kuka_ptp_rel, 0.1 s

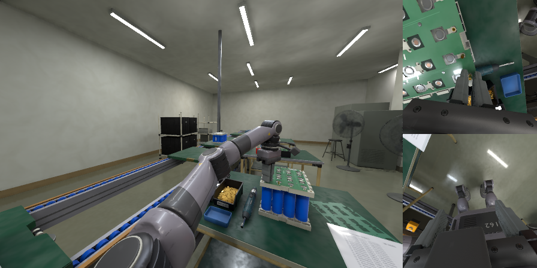R joints 159 -10 -126 53 -12 106 -130, 340 20 359, 0 0 -100, 0 -100 0, 94. L joints 110 50 -87 43 -95 112 -82, 509 518 166, -1 1 -100, -97 -26 1, 12. Torso joints 240. Camera 86 88 407, 30 95 -11, 95 -30 0

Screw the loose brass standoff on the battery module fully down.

L: PTP_REL {A1 -0.13, A2 0.08, A3 0.46, A4 -0.18, A5 -0.06, A6 0.07, A7 11.36}
